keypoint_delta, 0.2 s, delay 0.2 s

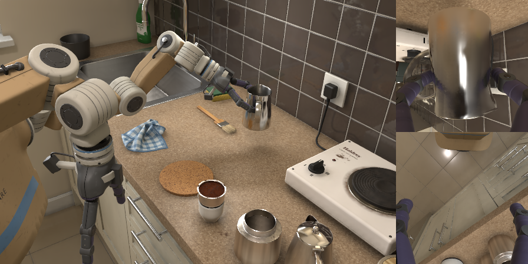R -157 513 506, 0 100 0, 20 0 98, 126, tips 0 -74 146, 0 74 147. L 175 548 1032, 83 50 -23, 26 0 96, 74, tips 0 47 146, 0 -43 146. Camera 699, 0 53 85, 100 -1 0

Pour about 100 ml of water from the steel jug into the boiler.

R500500498501501501501500501 L485460451485508412453490459t500464492i500550483
